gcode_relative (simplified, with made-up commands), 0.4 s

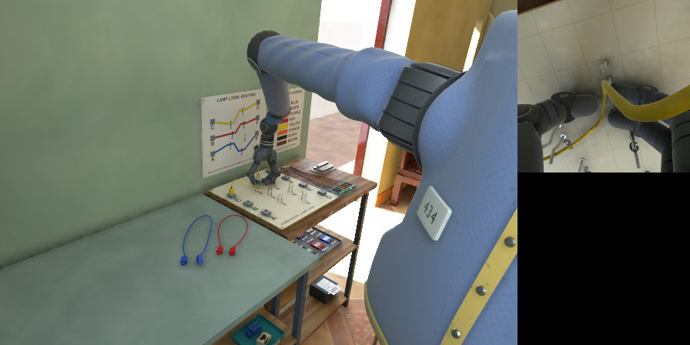R 234 -1123 17, 7 3 -100, -91 -40 -7, 10, tips 0 -17 158, 15 16 159, -15 16 159. Base. Camera 399 287 684, -10 -91 -40, -100 9 5

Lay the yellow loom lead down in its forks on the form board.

G91 G1 X0.0 Y-0.1 Z0.9 A0.0 B0.0 C0.0 S0.0
M100 (thumb) 0.0 4.1 0.1
M100 (index) 0.0 -5.8 0.5
M100 (middle) 0.0 -5.8 0.6
